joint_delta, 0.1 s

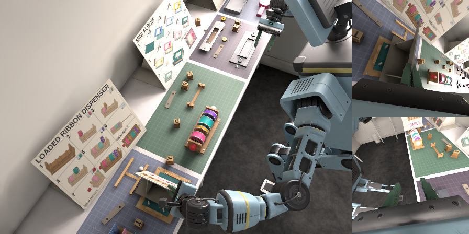R joints 81 47 -47 125 -77 66 -34, 402 -65 150, -11 82 -57, 99 14 0, 52. L joints -19 70 68 67 -65 78 -24, 364 739 129, 69 -28 -67, 12 -86 49, 3. Torso joints 344. Base. Camera 104 1071 1235, 32 -45 -84, -83 -56 -1

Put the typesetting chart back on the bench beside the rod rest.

R499501501500501500499500 L494506535505487522521498
